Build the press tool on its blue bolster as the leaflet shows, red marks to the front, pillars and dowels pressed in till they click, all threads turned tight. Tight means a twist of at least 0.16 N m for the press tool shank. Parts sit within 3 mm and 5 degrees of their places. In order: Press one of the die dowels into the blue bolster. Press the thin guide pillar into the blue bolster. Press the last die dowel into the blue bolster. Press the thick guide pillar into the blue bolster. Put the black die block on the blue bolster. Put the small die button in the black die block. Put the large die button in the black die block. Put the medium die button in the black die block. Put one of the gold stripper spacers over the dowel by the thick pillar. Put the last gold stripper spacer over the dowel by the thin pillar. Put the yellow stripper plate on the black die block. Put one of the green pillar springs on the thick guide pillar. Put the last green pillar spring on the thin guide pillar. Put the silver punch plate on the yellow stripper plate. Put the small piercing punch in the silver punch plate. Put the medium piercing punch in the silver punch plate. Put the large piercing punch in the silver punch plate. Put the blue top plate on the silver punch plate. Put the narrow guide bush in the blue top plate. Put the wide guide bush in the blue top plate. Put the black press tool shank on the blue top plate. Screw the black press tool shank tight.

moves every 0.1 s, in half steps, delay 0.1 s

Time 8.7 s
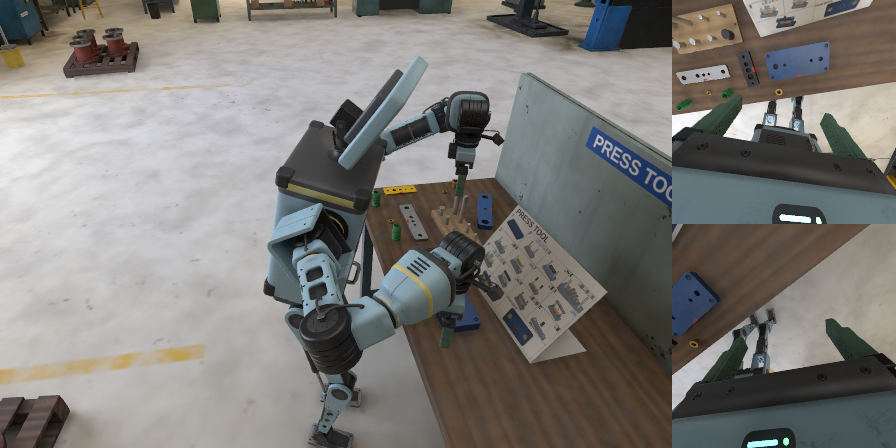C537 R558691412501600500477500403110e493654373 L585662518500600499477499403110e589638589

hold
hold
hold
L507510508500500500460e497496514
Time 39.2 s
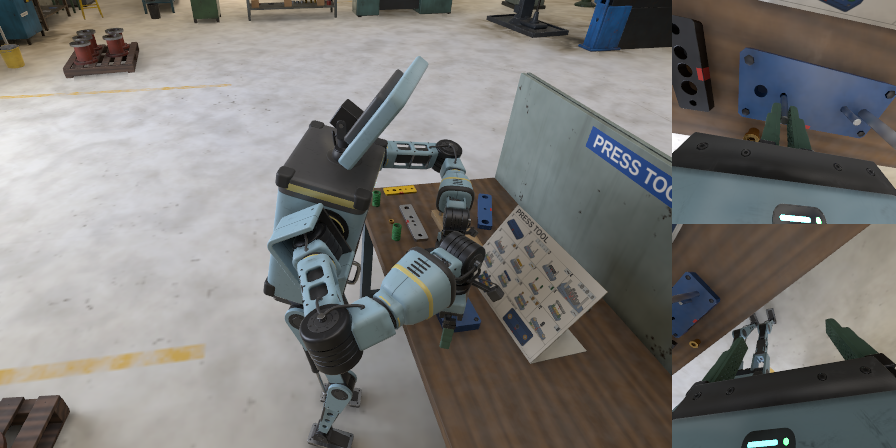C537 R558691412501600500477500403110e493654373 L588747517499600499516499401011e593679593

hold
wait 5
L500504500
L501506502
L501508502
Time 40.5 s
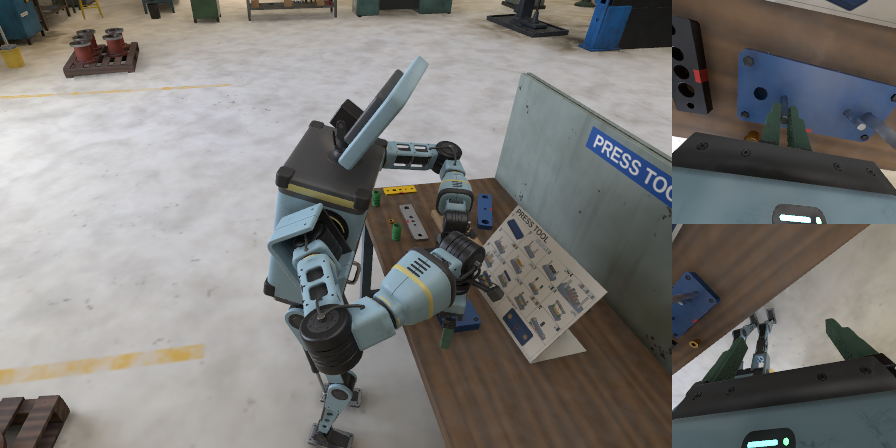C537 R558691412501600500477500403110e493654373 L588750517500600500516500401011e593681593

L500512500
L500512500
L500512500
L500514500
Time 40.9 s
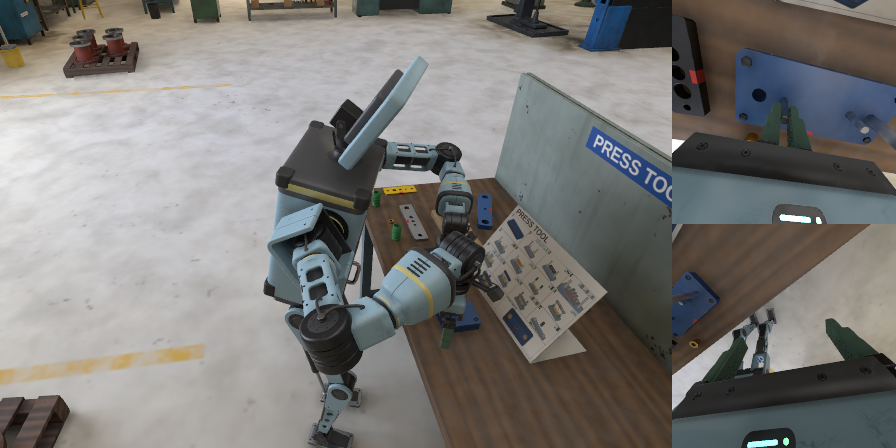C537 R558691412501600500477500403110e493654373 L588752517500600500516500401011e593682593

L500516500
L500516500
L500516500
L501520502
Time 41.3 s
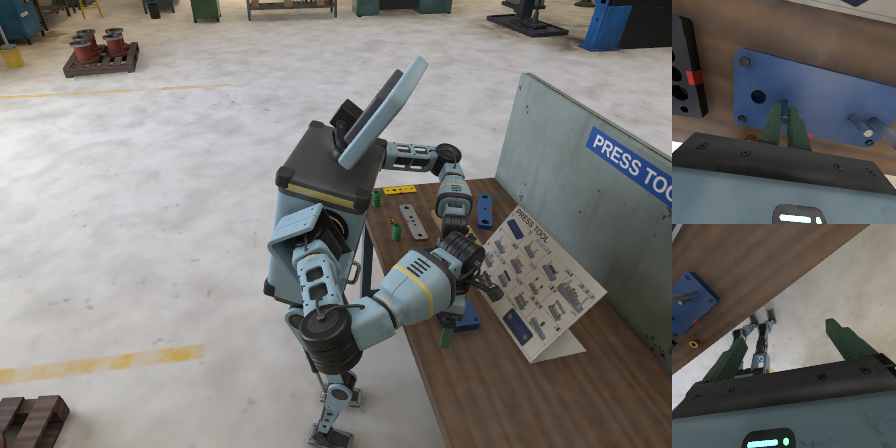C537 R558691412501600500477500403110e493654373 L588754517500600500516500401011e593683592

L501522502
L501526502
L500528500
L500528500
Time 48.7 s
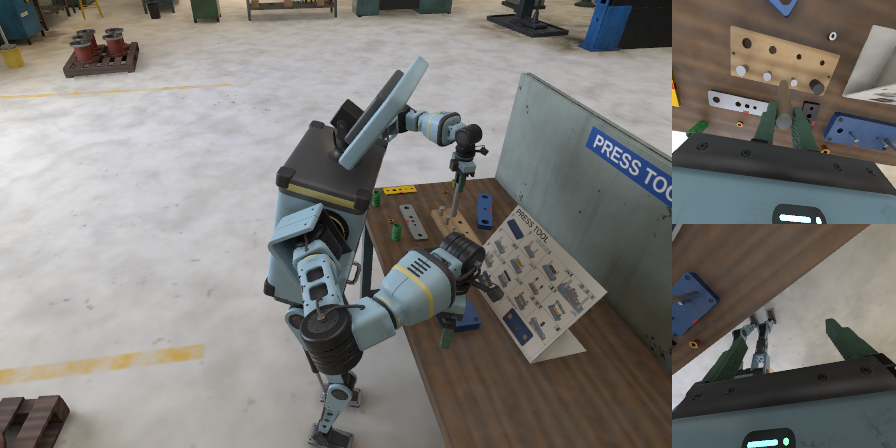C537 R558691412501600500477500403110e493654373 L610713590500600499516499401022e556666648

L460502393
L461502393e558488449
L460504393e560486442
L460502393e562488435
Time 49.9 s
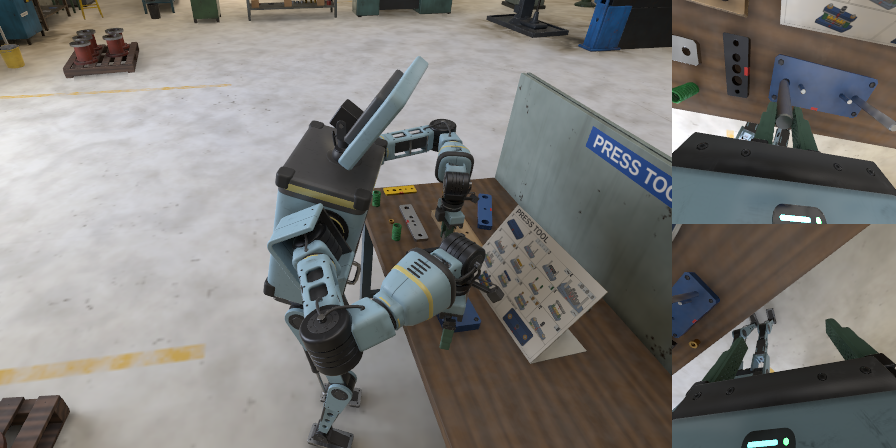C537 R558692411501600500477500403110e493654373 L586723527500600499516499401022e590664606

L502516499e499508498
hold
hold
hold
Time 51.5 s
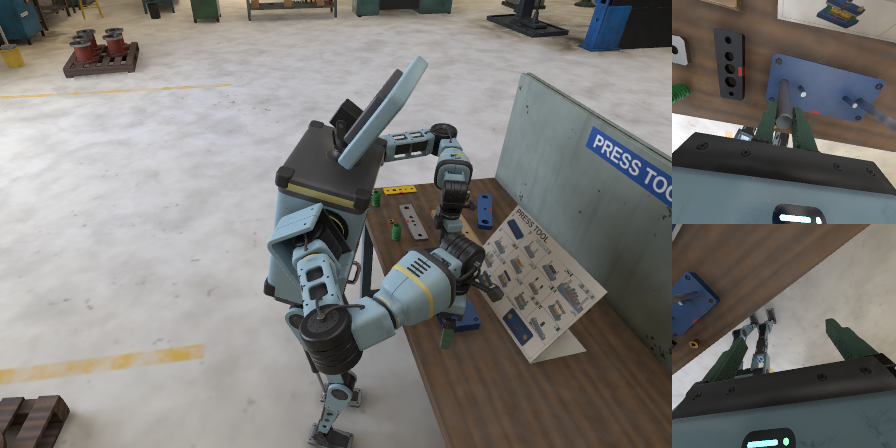C537 R558691412501600500477500403110e493654373 L586729527499600499516499401022e591668604

L497508499
L498508501
L500508500
L500508500
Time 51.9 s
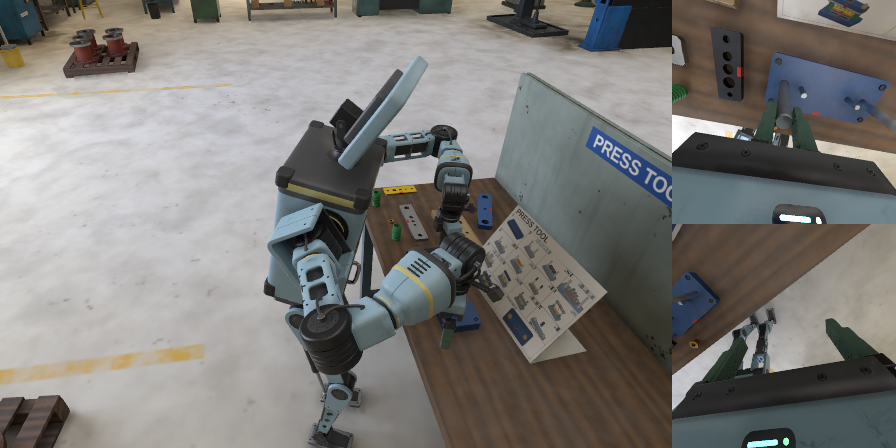C537 R558691412501600500477500403110e493654373 L586731527499600499516499401022e591670604

L500508500
L500508500
L500508500
L500508500
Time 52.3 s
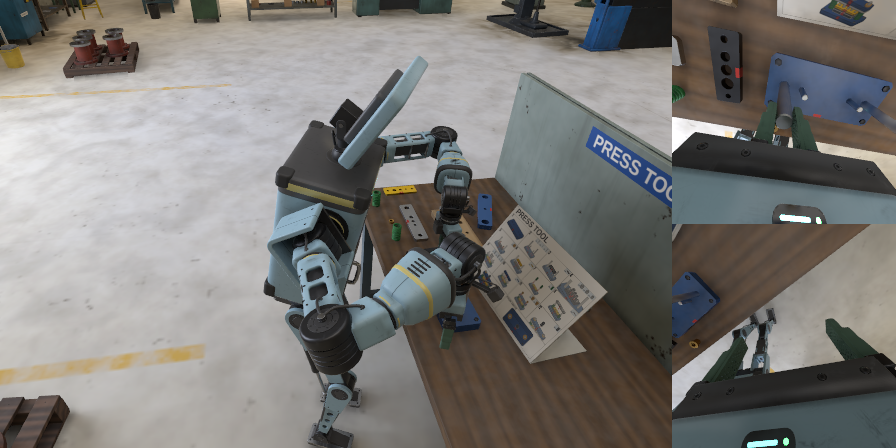C537 R558691412501600500477500403110e493654373 L586734527499600499516499401022e591671604

L500510500
L498512501
L498516501
L500522500
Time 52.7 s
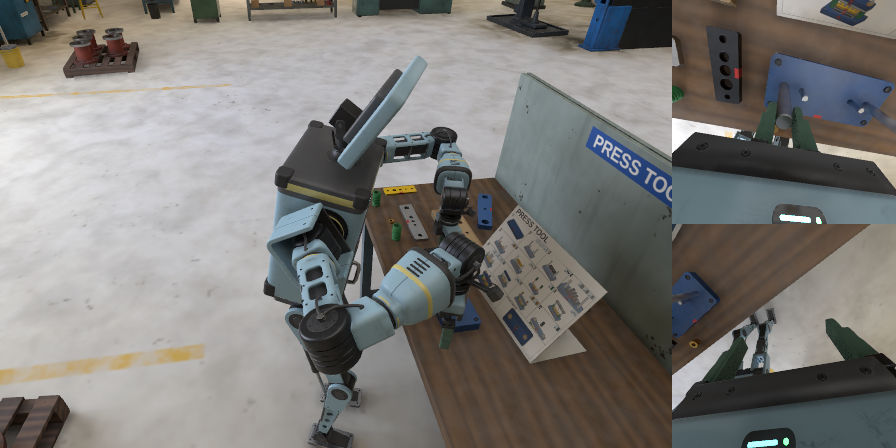C537 R558691412501600500477500403110e493654373 L586735527499600500516500401022e591672604

L501526502
L501528502
L500534500
L500538500
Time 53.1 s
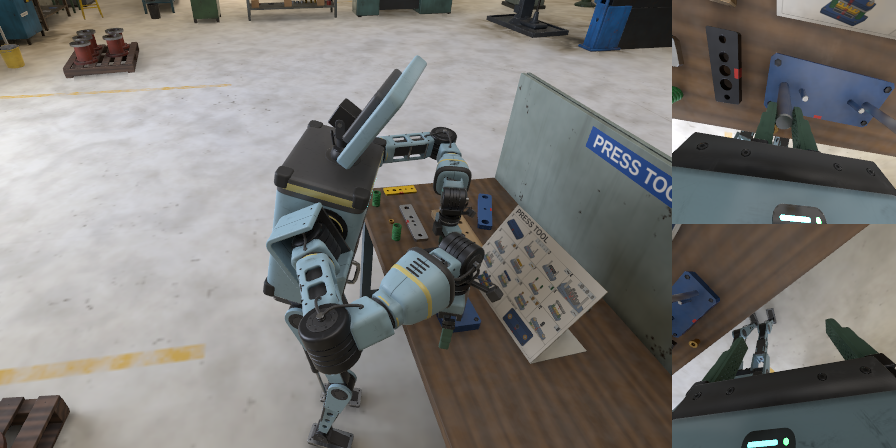C537 R557692412501600500477500403110e493654373 L586735527500600499516499401022e591672604

R504500499 L502496499
R504500499
L502492499500500500500
hold
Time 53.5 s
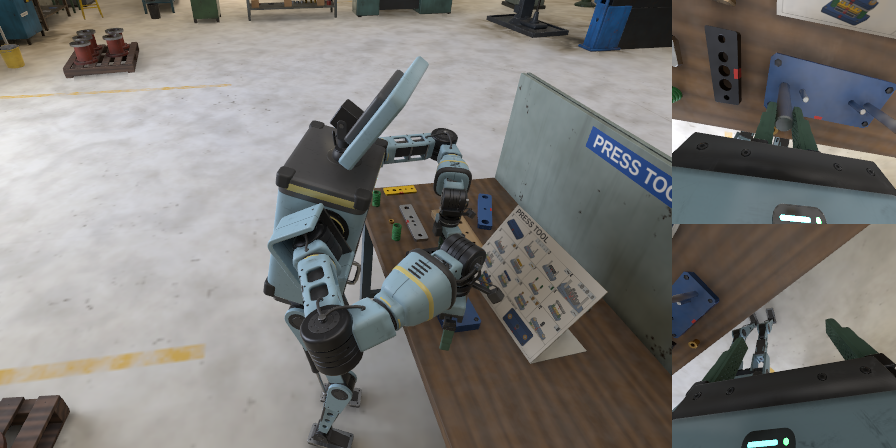C537 R558692411501600500477500403110e493654373 L586736527499600500516500401022e591673604

hold
hold
L500498500
hold
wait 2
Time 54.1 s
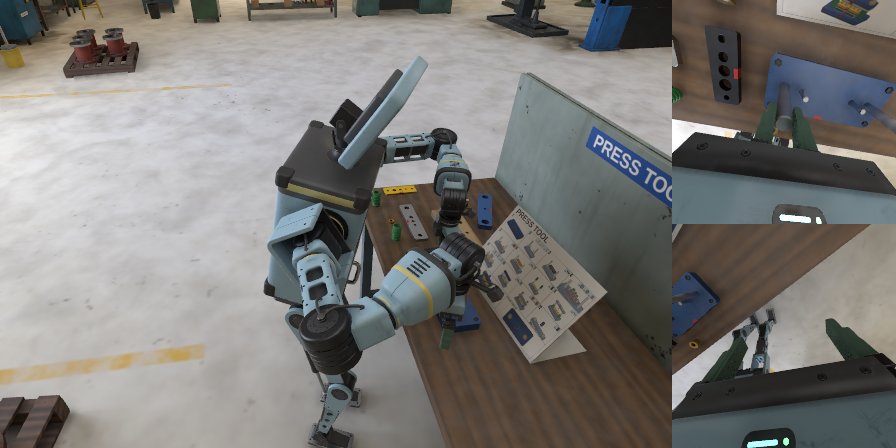C537 R558692412501600500477500403110e493654373 L586736527499600499516500401022e591673604

L500500500500500500510
hold
hold
hold
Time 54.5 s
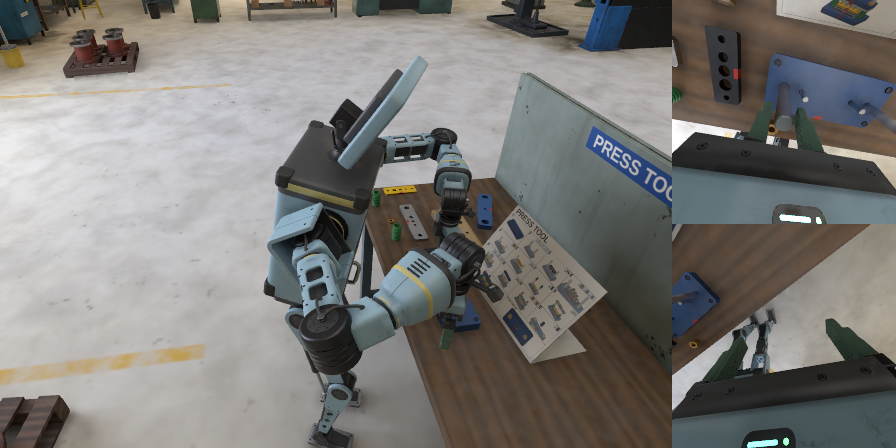C537 R558692412501600500477500403110e493654373 L586736527499600499516500401032e591673604

L500494500
L501478502
L499456503
L498432501
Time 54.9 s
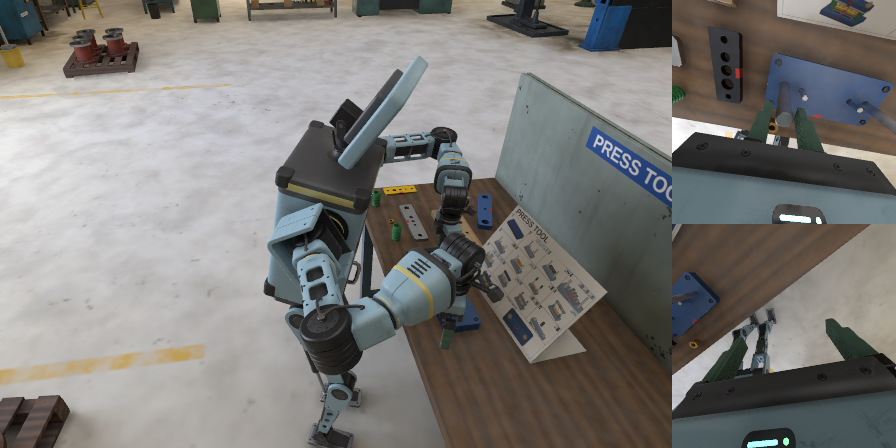C537 R558692412501600500477500403110e493654373 L586732527499600500516500401032e591672604

L497426516500498500540
L492448556500496500540
L488480591500496500540
L485508607500496500500
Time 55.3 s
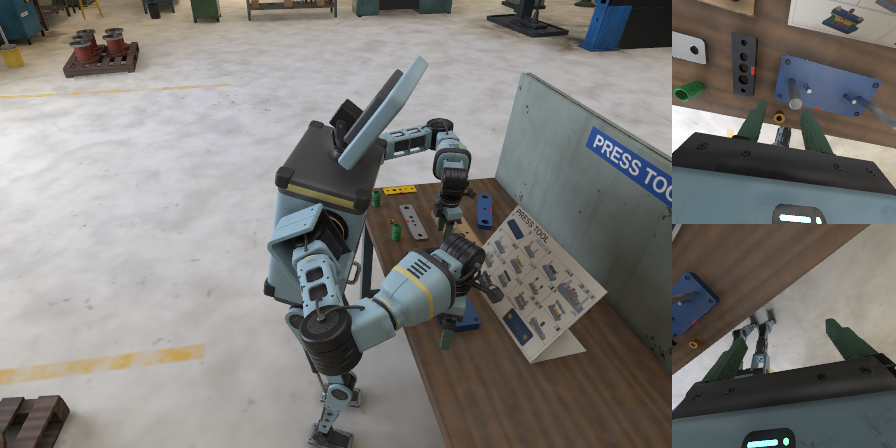C537 R558692411501600500477500403110e493654373 L585720535500600499518499402054e588665610

L486532603500496500500e438514599
L486560586500496500500e442524580
L489584564e453534557
L495600538502498499500
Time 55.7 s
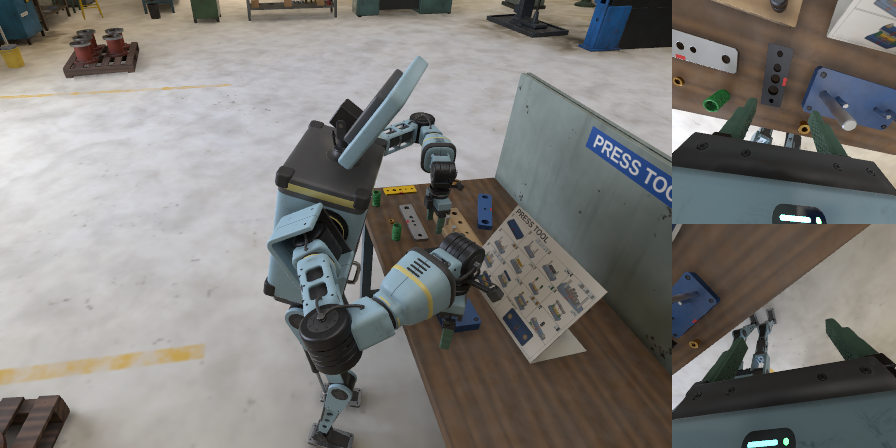C537 R558692412501600500477500403110e493654373 L582729555500600499521499402073e576668631

L500606517
L499606504
L500592500
L500564500
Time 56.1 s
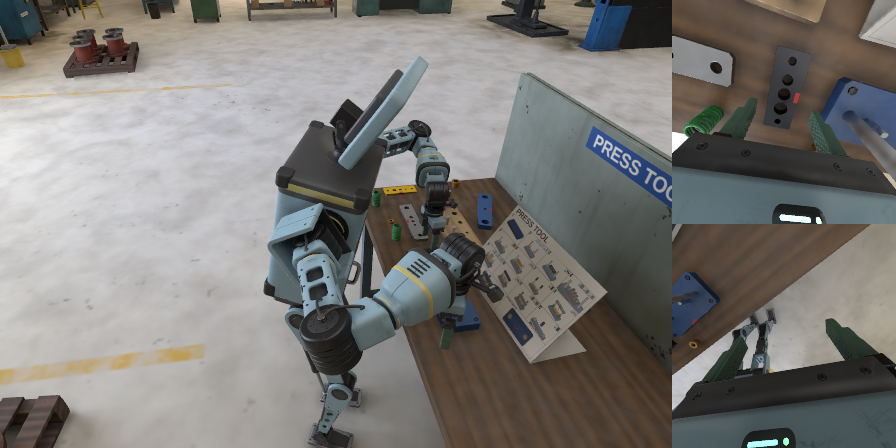C537 R558692412501600500477500403110e493654373 L582751558500600500521500402073e573678634

L500536500
L500514500
hold
L500500500
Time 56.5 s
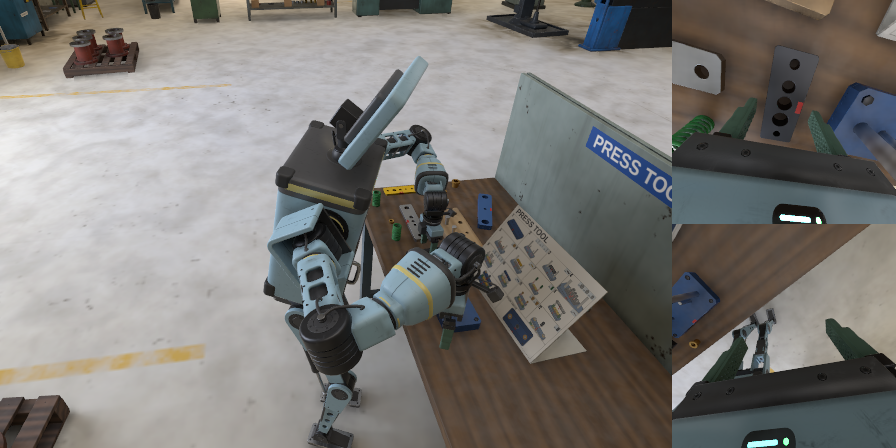C537 R558692412501600500477500403110e493654373 L582758558501600500522500402073e573683633

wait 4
L499508498
L499516498
L498528501499502503500e504506494
L500536500e504508492
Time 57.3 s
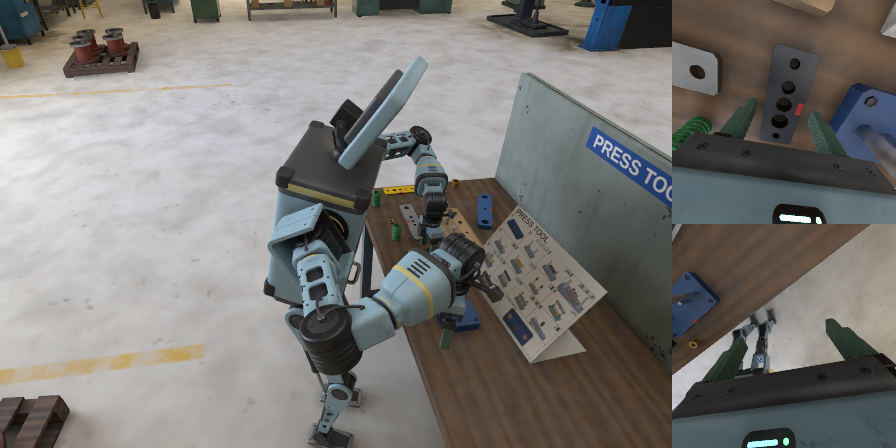C537 R558692412501600500477500403110e493654373 L582761558500600499521499402073e573684632

L500532500500500500500
L500520500500500500471
L498512501500500500500
hold
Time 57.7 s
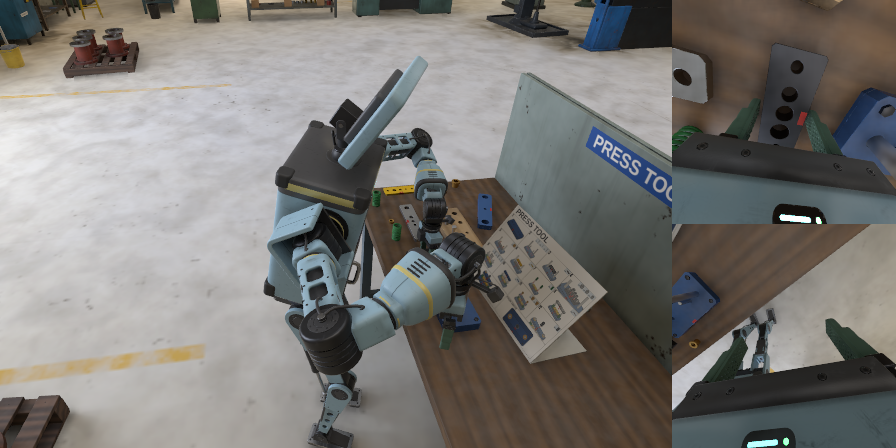C537 R558692412501600500477500403110e493654373 L582767558499600499521499402057e574685631

hold
L500498500500500500490
L500486500500500500490
L500468500
L503434497
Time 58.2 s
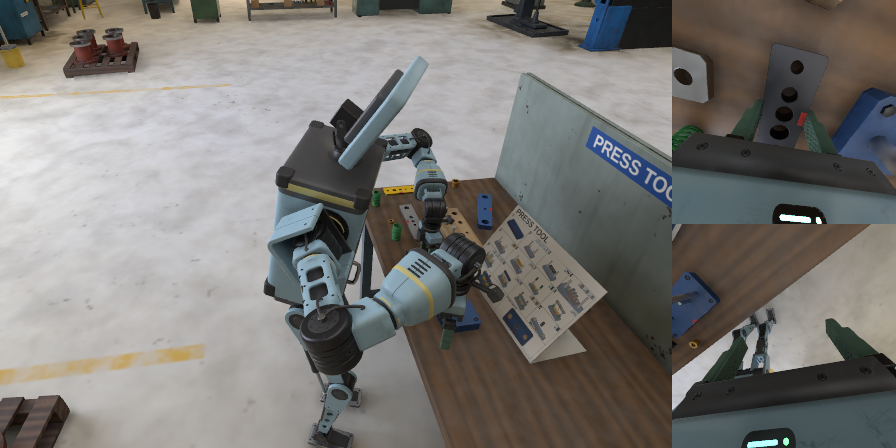C537 R558692412501600500477500403110e493654373 L581766558499600499521500402056e573685631

L502402499
L502386499
L501382497e498448511
L501384496500504500500e501448504
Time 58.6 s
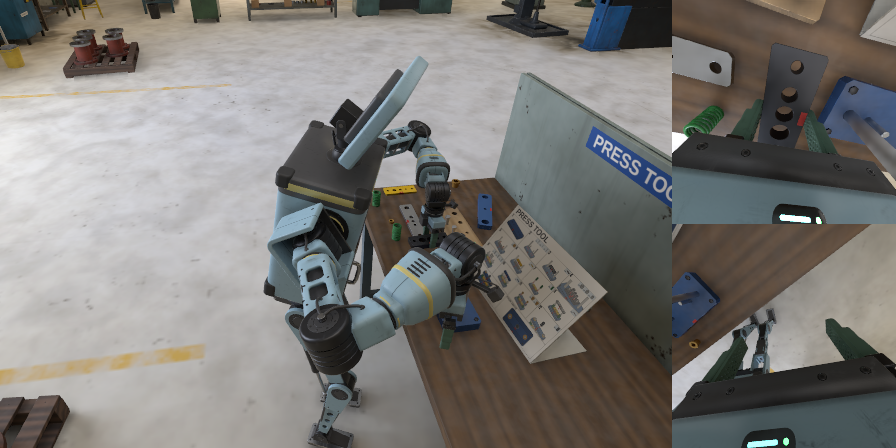C537 R558692412501600500477500403110e493654373 L582746558499600499521499402056e572679634

L502386489500510500500e507450495
L506394470499522498500e520454478
L508408452499538498500e536460457
L511432441500548500500e544468444
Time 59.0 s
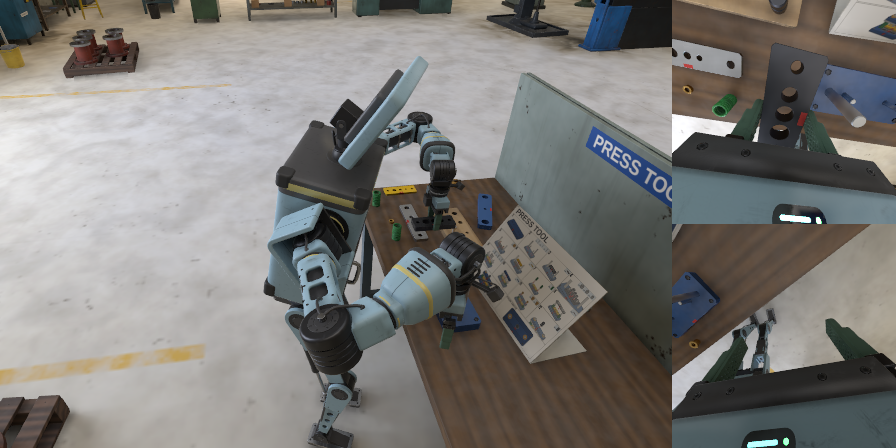C537 R558691412501600500477500403110e493654373 L582724554500600499509499400056e574668633

L511454436500552500500e544476440
L511468435499552498500e539482437
L509478435499552498500e536488436
L509484435500554500500e533490437
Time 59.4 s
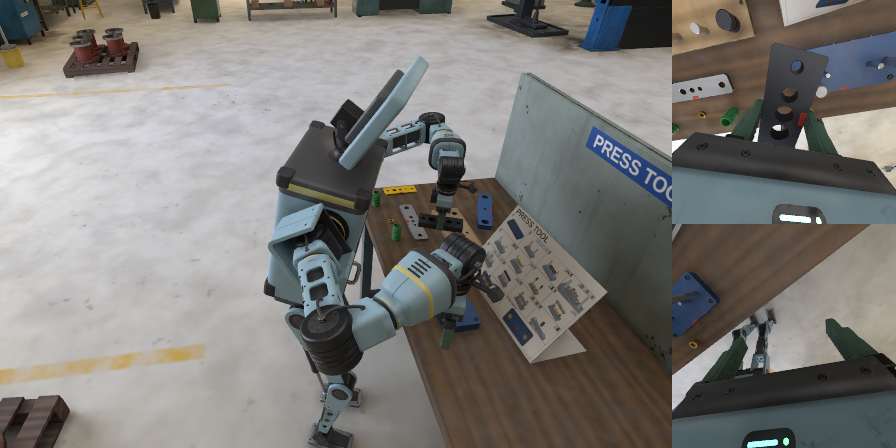C537 R558691412501600500477500403110e493654373 L584716541500600499471499404056e583663620

L509486437500554500500e531494438
L509484437497552499500e525492438
L509486437497552499500e523494439
L509484435499552498500e519494436
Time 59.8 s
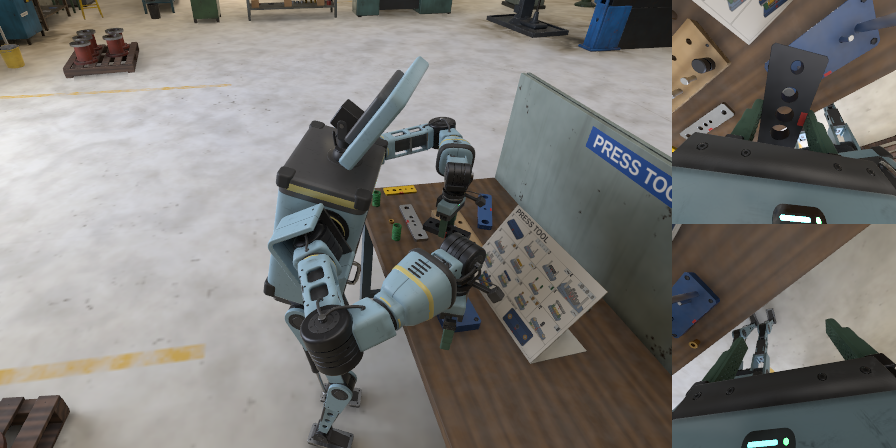C537 R558692412501600500477500403110e493654373 L586714527499600499436499424056e590662607

L509488435500552500500e517496434
L509494435500552500500e514498438
L509506437500552500500e512506438
L508526440499552498500e509516442
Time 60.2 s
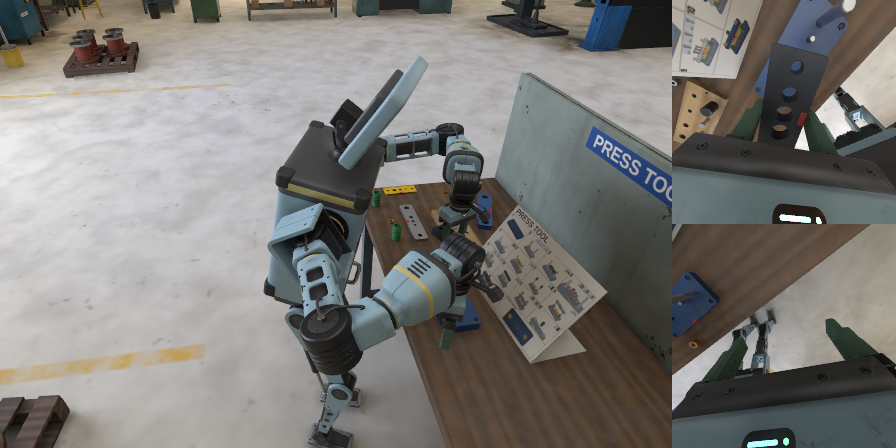C537 R558692412501600500477500403110e493654373 L588713513499600500411499454056e594662593

L508546444497548499500e506526447
L505576460498534501500e505542462
L503594480500518500500e503552478
L500598494e499554490
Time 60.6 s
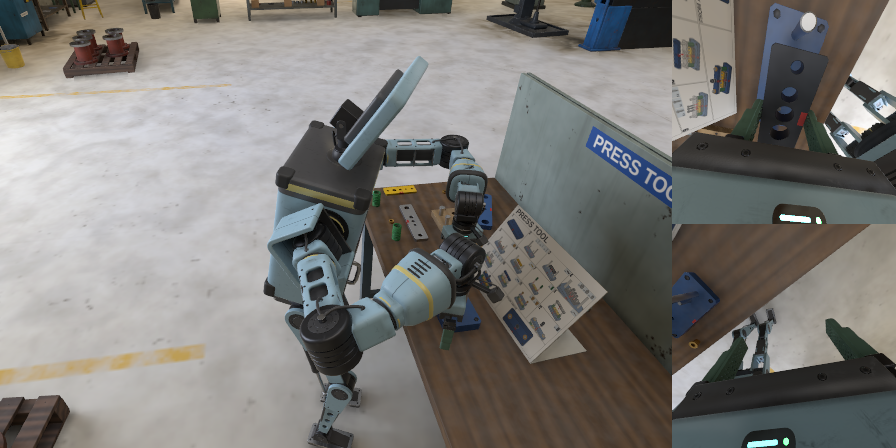C537 R558692411501600500477500403110e493654373 L590727503499600499401499483056e595668581

L498588501e496546495
L496566501e497534499
L498540501e498522501
L500512500e498508501
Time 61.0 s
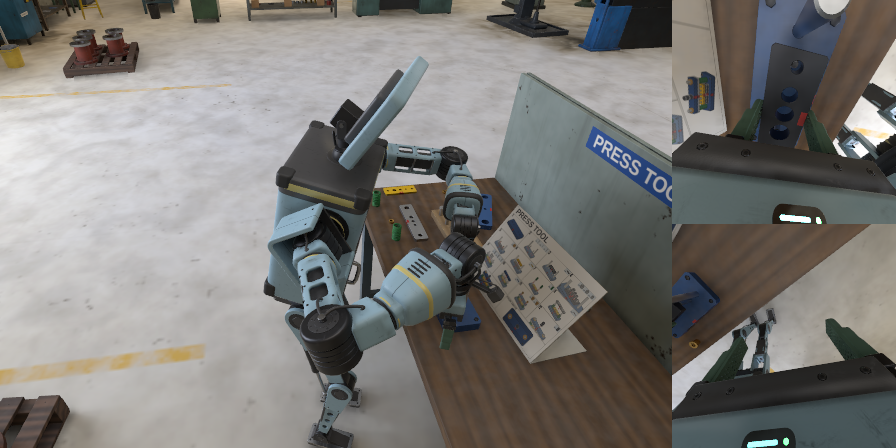C537 R558692412501600500477500403110e493654373 L590745502499600499401499484056e595679579

Le499498503
hold
hold
hold
hold
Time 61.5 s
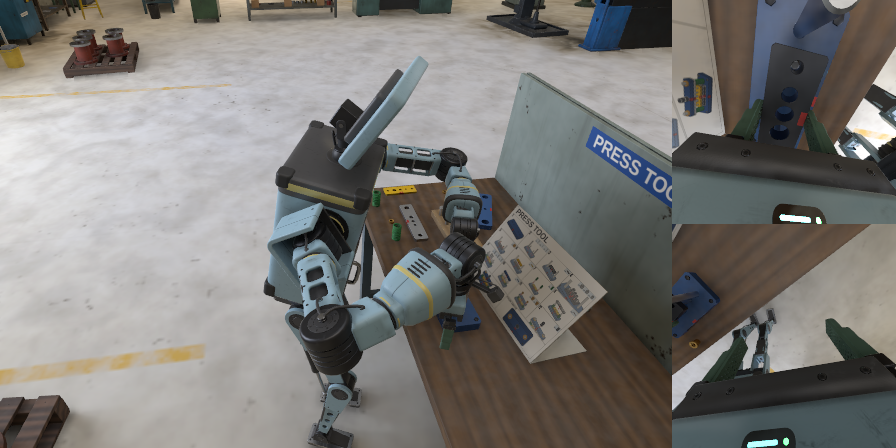C537 R558692412501600500477500403110e493654373 L590746503499600499401499484056e595680579

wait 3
L498494501
L498498501
L498500501
L498502501
L500500500
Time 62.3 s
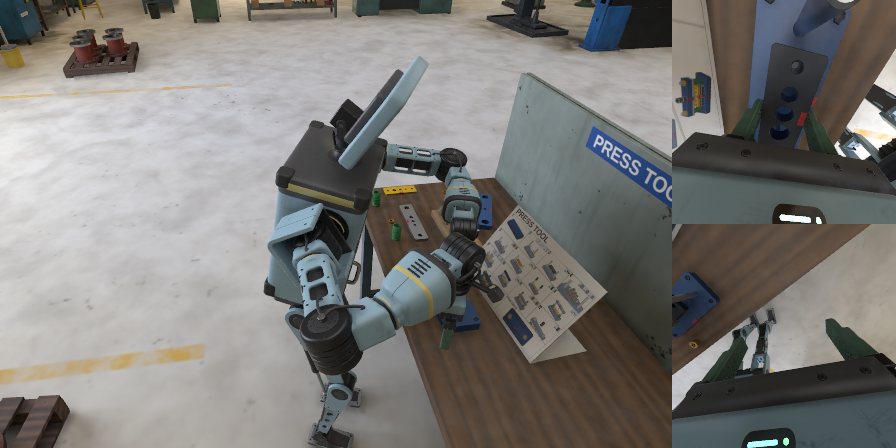C537 R558692412501600500477500403110e493654373 L590747503499600500401499484056e595680579

L500500500
L500500500
L498500501
L498500501
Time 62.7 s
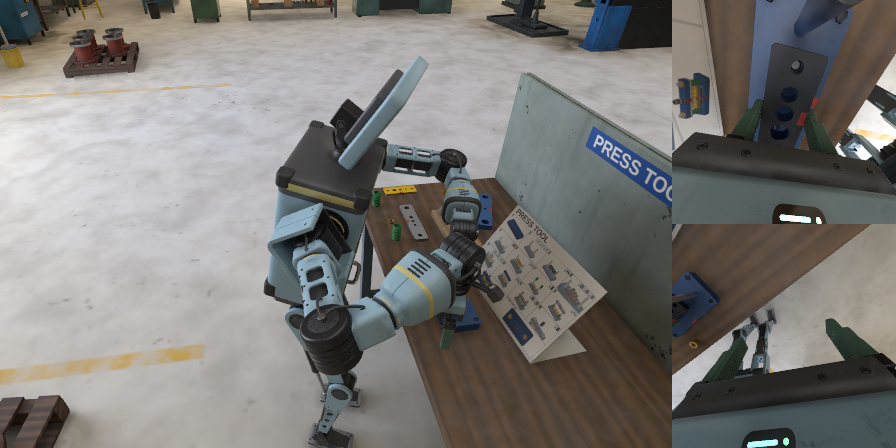C537 R558692412501600500477500403110e493654373 L590748503499600500401499484056e594681579

L498498501
L500498500
hold
hold
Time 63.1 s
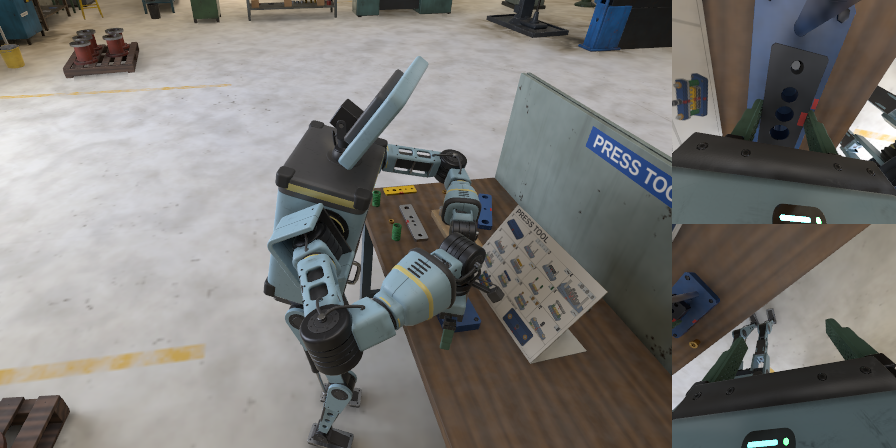C537 R558692412501600500477500403110e493654373 L590749503499600499401499484056e594682579

hold
L498502501
L498512501
L498524501
L500530500
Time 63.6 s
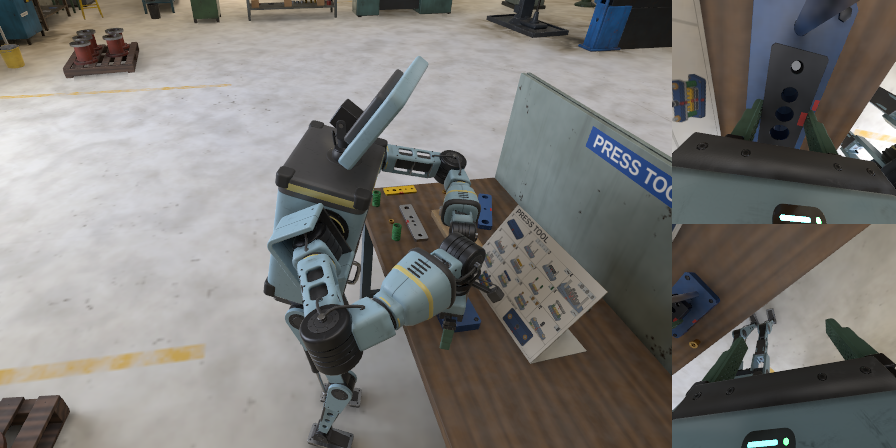C537 R558692412501600500477500403110e493654373 L590751503499600499401499484056e594683579

L500524500
L498514501
L500506500
L500504500
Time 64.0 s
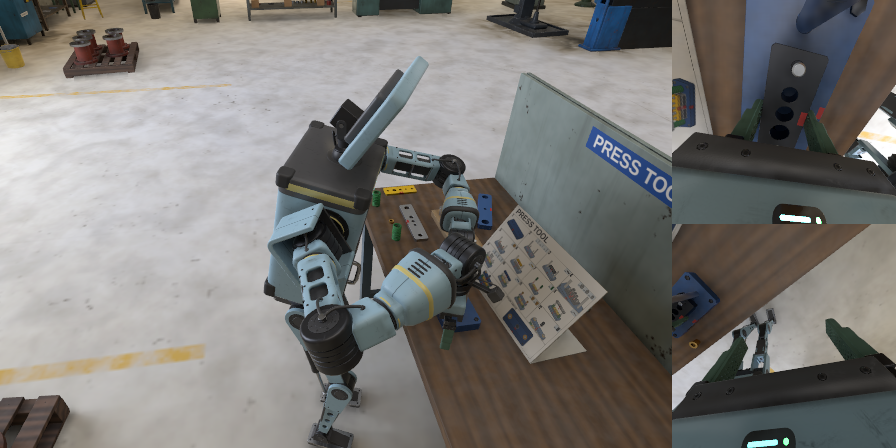C537 R558692412501600500477500403110e493654373 L590758503499600499401499484056e593687579

L500500500
hold
hold
L498502501500502500510
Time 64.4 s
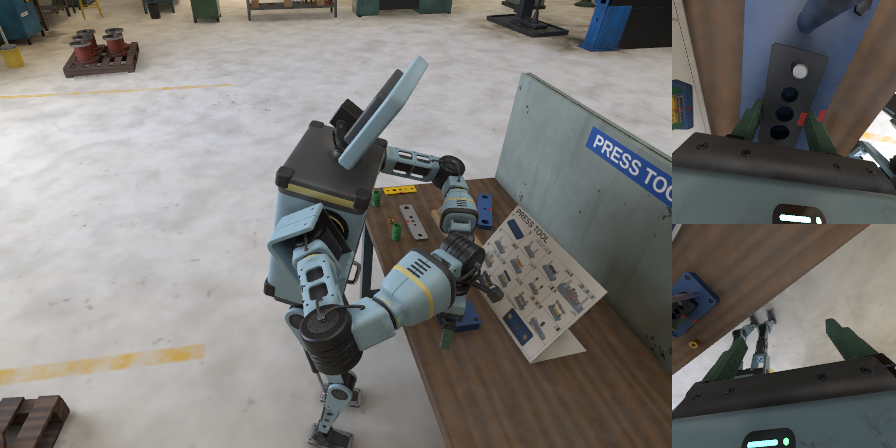C537 R558692412501600500477500403110e493654373 L590759503499600500401499484056e593687578

L498502501500502500509
hold
hold
L500492500e503488501
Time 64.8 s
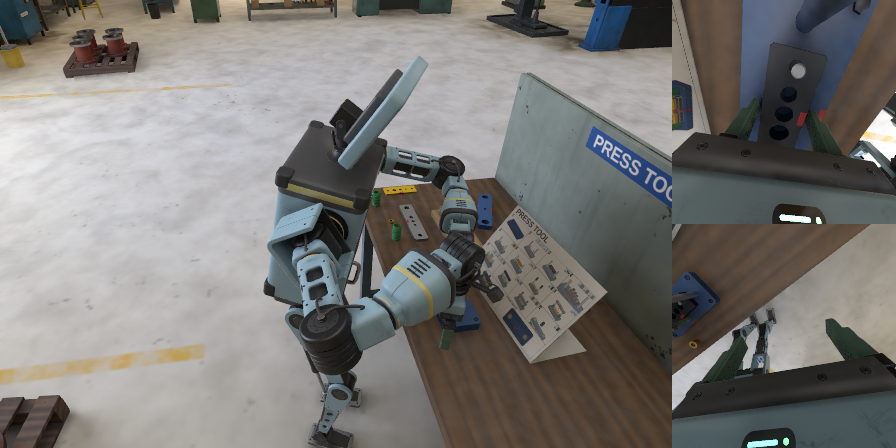C537 R558692412501600500477500403110e493654373 L590759503500600500401499484065e593687578

L500474500
L502448499
L502420499500498500500
L501398502
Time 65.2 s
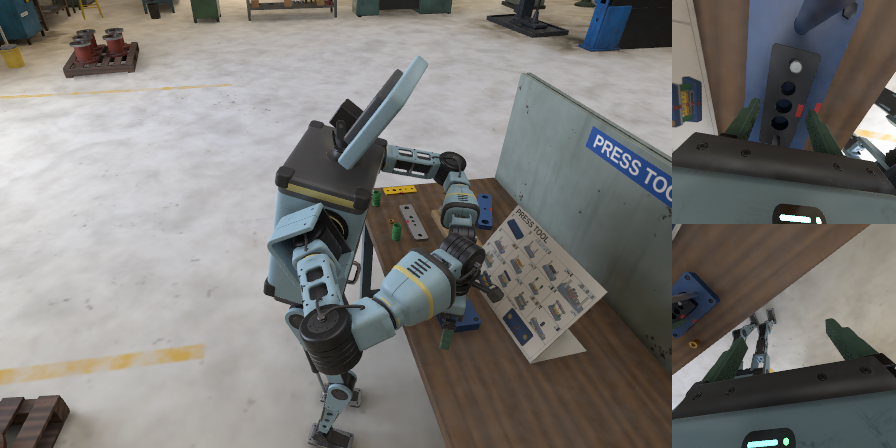C537 R558692412501600500477500403110e493654373 L590751503499600500401499484065e594684579

L502388506500500500500
L506390521500506500500e504436524
L514402544500514500500e500440547
L522428573500520500500
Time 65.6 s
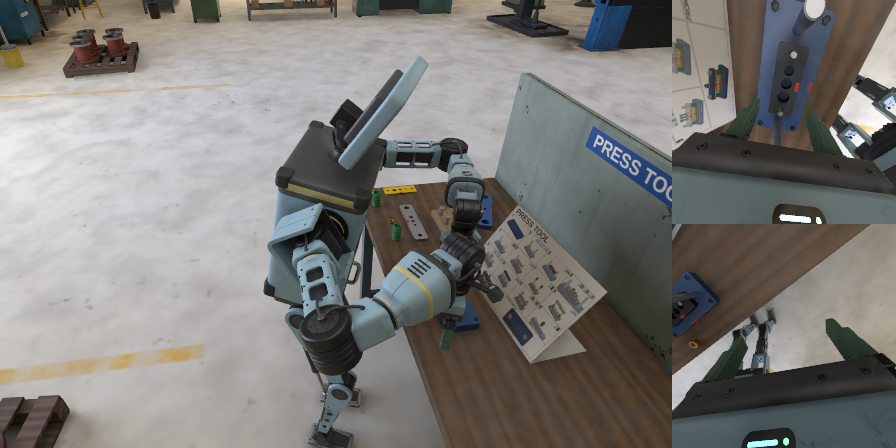C537 R558692411501600500477500403110e493654373 L590728506500600499401500487065e595672582

L529458594500526500500
L534484607500530500500
L537498610500532500500
L543504608502532499470
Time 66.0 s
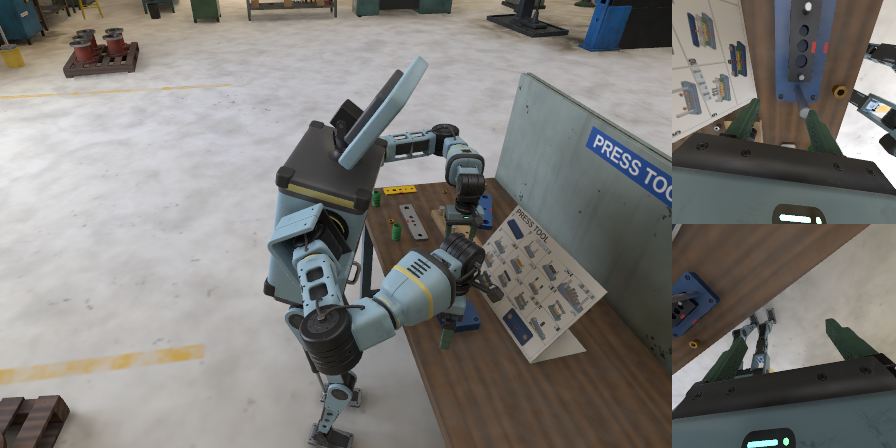C537 R558692412501600500477500403110e493654373 L597720526500600499400500507065e592667601

L552506603502532499500e460498584
L562504597500532500500
L570504589500534500500
L580506582502534499500
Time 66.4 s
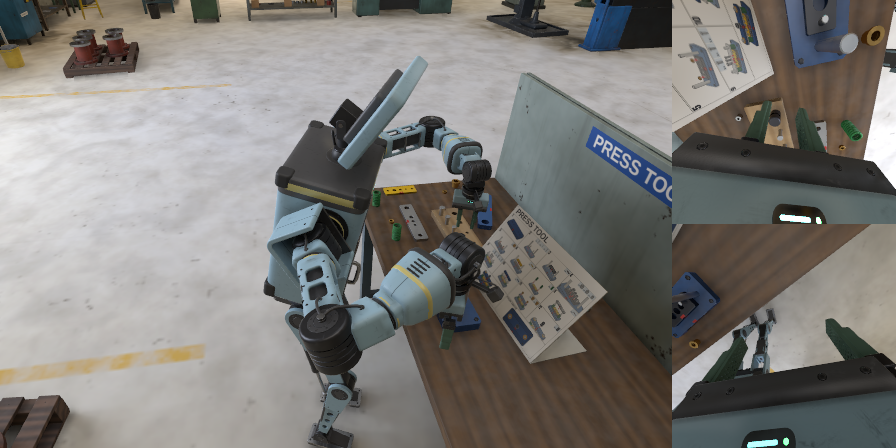C537 R558692412501600500477500403110e493654373 L609721548500600499405500530035e583667620

L590504572502532499500
L596506565500532500500
L599510562500532500500
L592526556499530498500e510506486
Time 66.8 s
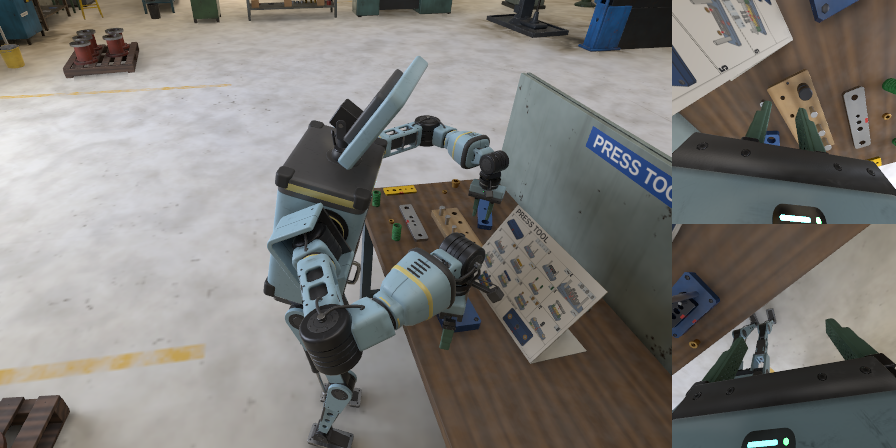C537 R558692412501600500477500403110e493654373 L628723563499600499415500552035e580669625

L583550547499526498500e514514480
L563578535501520497500e515528478
L539600520501514497500e512540479
L520608508e508544480
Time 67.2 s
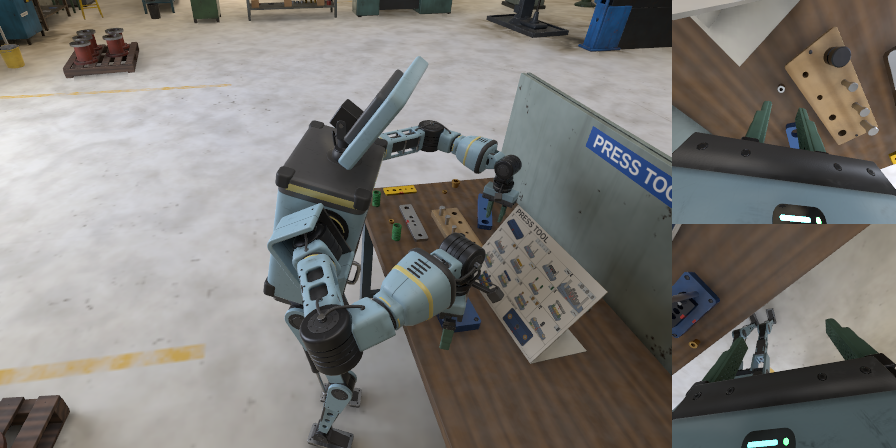C537 R558692412501600500477500403110e493654373 L644735573500600499425501566035e583672621

L506608500e506544481
L499592498
L499564498
L499534498
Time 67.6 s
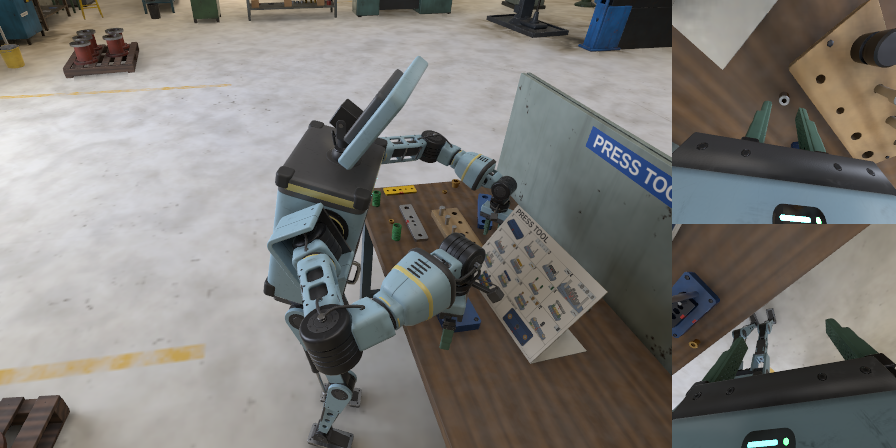C537 R558692412501600500477500403110e493654373 L645756574500600499426501567035e584681618

L499514498500500500500
hold
hold
hold
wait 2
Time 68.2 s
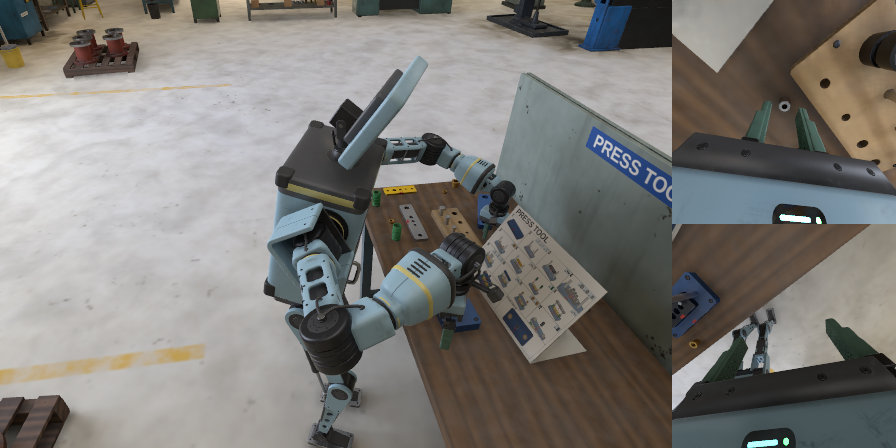C537 R558692412501600500477500403110e493654373 L645759573500600499426501567035e584683617

hold
L500508500
L501518502
L499526503
L498524501
L500514500
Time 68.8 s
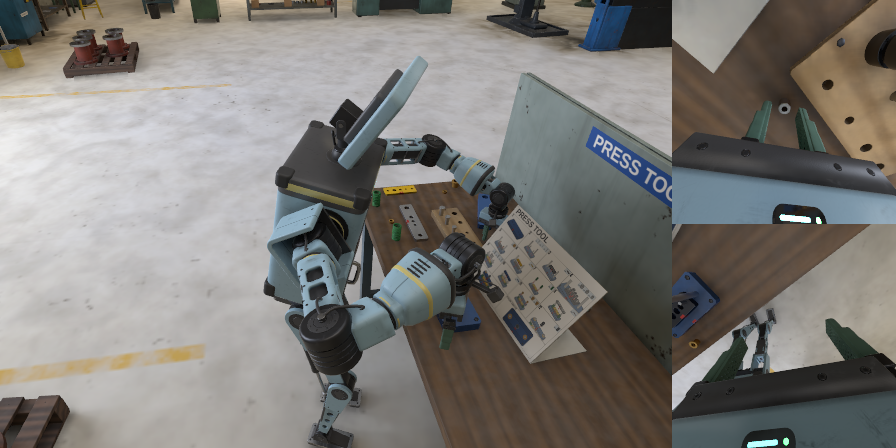C537 R558692412501600500477500403110e493654373 L645762573500600499426501567035e584685616

hold
hold
L499500498500500500465
hold
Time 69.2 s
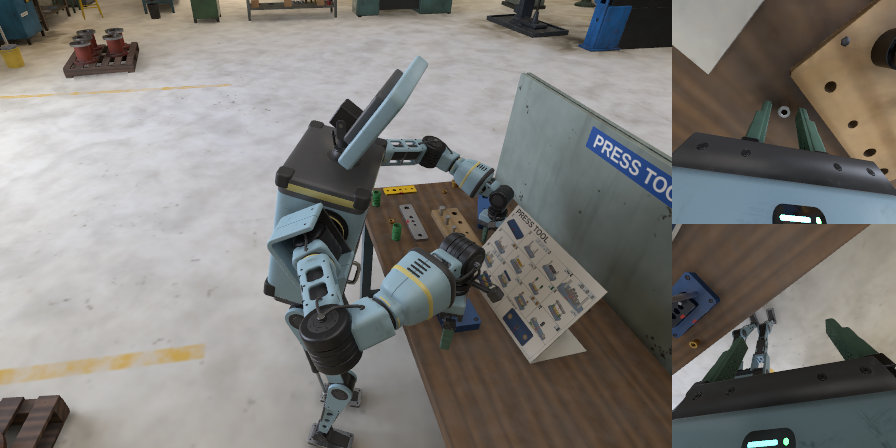C537 R558692412501600500477500403110e493654373 L645764574500600499426501567035e584686616

hold
hold
L500498500
L500484500
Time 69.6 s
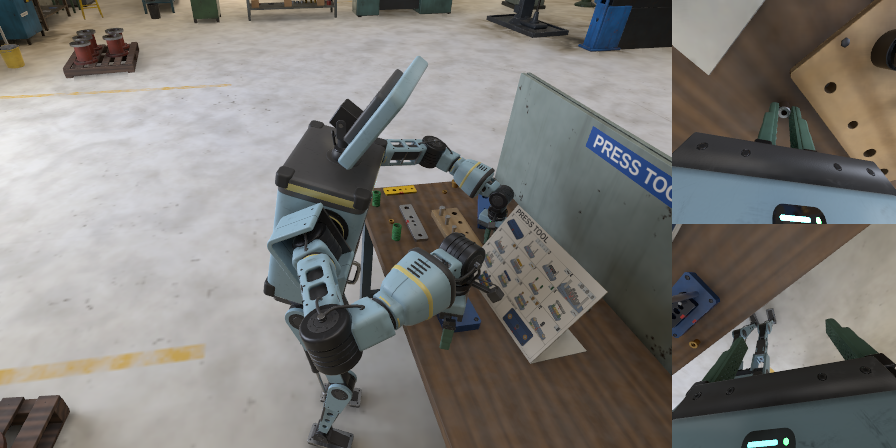C537 R558692412501600500477500403110e493654373 L645764573500600499426501567016e584686616

L500466500
L500436500
L499410503
L501392502e499448515
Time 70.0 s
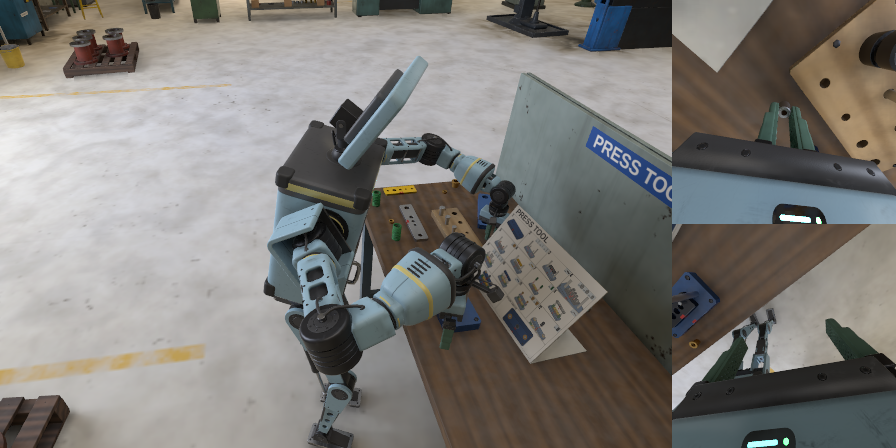C537 R558692412501600500477500403110e493654373 L645757573500600499426501567016e584683617

L500388500501500502500e501446510
L497386492
L490392484501496502500
L477402466500492500500
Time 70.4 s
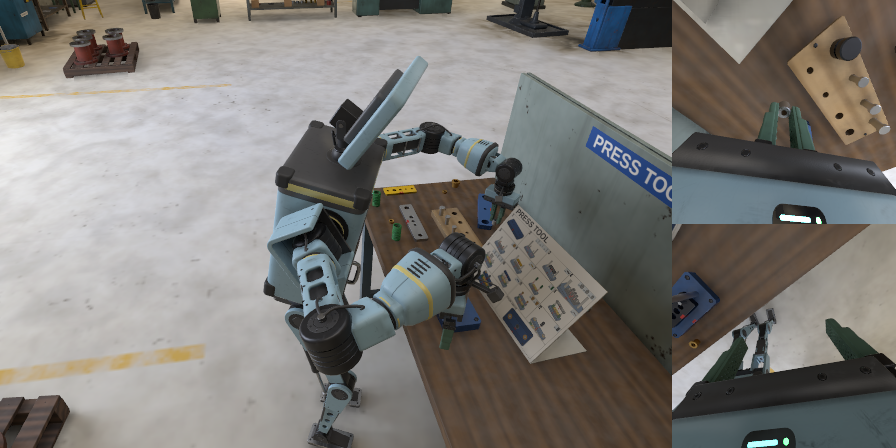C537 R558692412501600500477500403110e493654373 L645733573500600499426501567016e583672620

L459420445500486500500
L445450424500482500500e507474485
L438474412500480500500e513482476
L436492406501480502500e518492468
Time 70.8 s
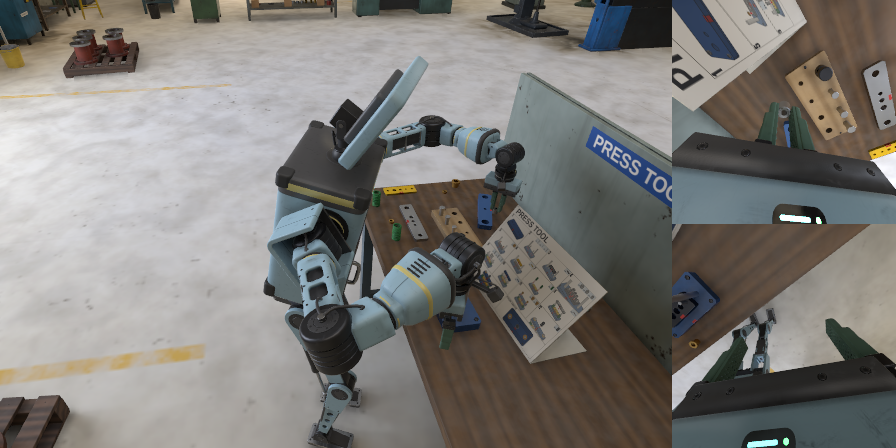C537 R558692412501600500477500403110e493654373 L637716562501600499420501559016e584666619

L435498407501478502500e521498463
L435496407498478501500e521496457
L434496405498478501500e520494450
L434500405500478500500e521494441
